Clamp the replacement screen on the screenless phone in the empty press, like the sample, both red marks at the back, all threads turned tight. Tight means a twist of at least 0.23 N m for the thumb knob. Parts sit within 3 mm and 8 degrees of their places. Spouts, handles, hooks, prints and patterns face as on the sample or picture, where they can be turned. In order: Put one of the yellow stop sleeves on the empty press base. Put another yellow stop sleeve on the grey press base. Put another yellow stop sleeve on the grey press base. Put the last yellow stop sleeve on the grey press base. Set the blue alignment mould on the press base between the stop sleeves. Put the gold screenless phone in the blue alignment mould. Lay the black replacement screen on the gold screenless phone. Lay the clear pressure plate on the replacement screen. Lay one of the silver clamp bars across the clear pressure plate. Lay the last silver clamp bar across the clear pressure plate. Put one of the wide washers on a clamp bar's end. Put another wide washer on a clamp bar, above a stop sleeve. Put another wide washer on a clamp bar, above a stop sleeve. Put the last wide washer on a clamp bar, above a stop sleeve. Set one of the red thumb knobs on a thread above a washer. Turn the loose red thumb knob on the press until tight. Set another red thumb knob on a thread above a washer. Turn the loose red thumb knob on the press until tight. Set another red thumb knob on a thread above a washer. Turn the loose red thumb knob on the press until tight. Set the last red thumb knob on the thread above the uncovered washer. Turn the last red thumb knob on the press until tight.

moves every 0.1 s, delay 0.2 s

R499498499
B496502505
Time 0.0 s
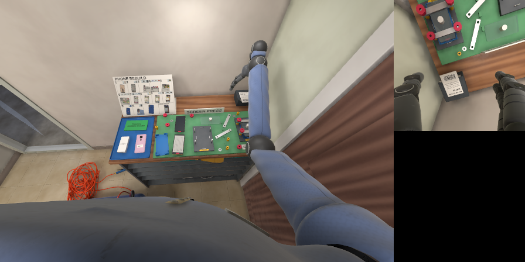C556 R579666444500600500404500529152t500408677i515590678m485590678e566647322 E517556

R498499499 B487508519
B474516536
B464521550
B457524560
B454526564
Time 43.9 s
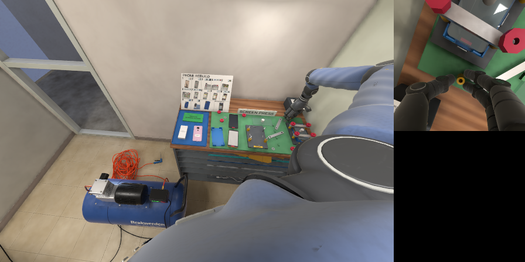C552 R680712446501600500405500468017t500479677i515519678m485519678e650570354 E472552

R499498498t500505500i500496500m500495500
Rt500505500i500496500m500495500
Rt500500499i500501500m500495500
Rt500503498i500498499m500498499
Rt500507497i500495498m500496498
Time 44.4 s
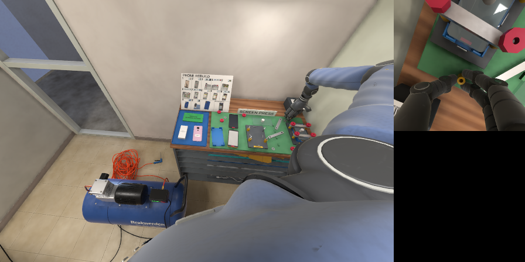C552 R680712446501600500405500468006t500485677i515515678m485513679e650570354 E472552

hold
Rm500496498
Rm500495498
hold
Ri500495498
hold
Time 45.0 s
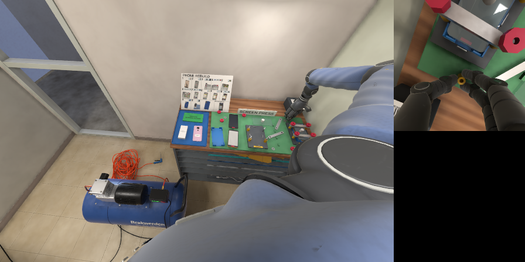C552 R680713446501600500405500468004t500486676i515514678m485512678e650570354 E472552

hold
hold
R500497497
Rt500507497
hold
Ri500494498m500494497
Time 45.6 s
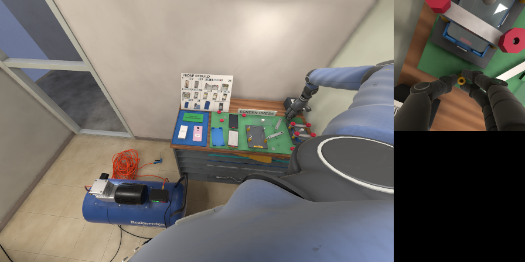C552 R680712446501600500405501469004t500486676i515514678m485512678e650569353 E472552

hold
R499495498t500507497
R499491498t500508497
R499486498501501501500m500494498
R499481497
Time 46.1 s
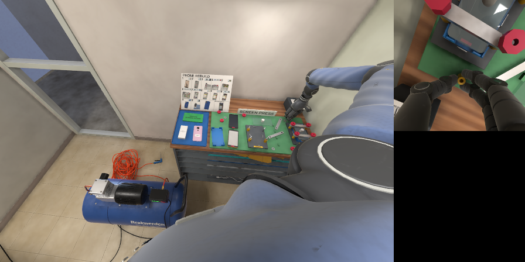C552 R680712446501600500405500469004t500486676i515514678m485512678e651569353 E472552

R498476496500501500500i500493498
R493473496499502500500m500493497
R487471493t500508497
R480471489500502500500i500493497
R471476484500502500500
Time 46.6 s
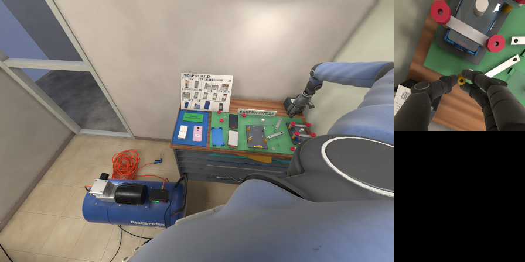C552 R678701445500600500404500471004t500487676i515514678m485512678e656563347 E472552

R462483480500502500500
R457491478499503501500
R454496477499503501500
R452499477500503501500
R452499476500503501500
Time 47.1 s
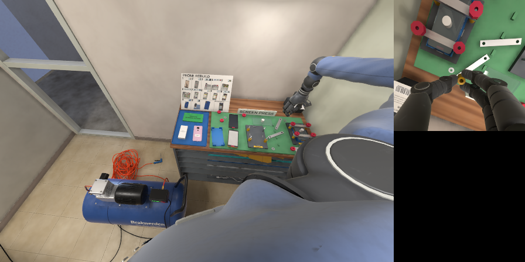C552 R660692436501600500403501475003t500487676i515513678m485512678e664558336 E472552

R453499475499503501500
R453499476499502501500
R453499476500502501500
R453500476500503501500
R458501479499503501500
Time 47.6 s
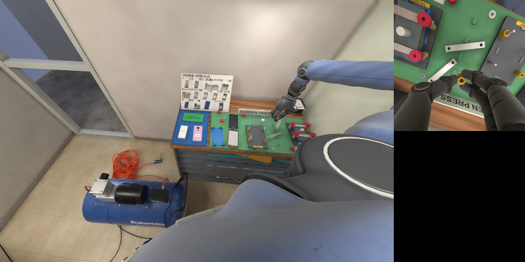C552 R635692424501600501402501480003t500487676i515513678m485512678e667556332 E472552

R466503483499502501500
R478504489
R490502494
hold
hold
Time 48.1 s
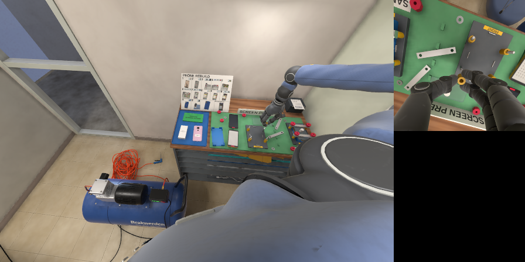C552 R618694416500600500401501483003t500487676i515513678m485512678e667557333 E472552

hold
hold
R502500495
R505503492
R504504493
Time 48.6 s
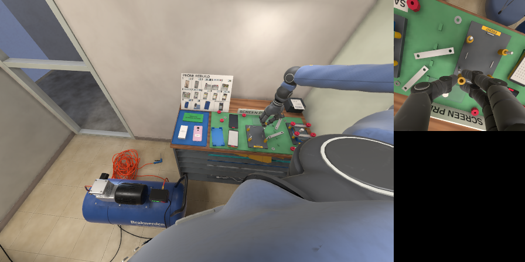C552 R618694415500600500401500483003t500487676i515513678m485512678e667557333 E472552

R501503497
R499502499
R499502499
R499502499
R499502498
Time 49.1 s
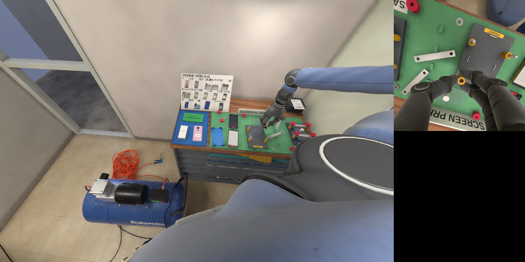C552 R620697414500600500401500483003t500487676i515513678m485512678e667557332 E472552

hold
R500499498
hold
hold
R499509499
R499520499
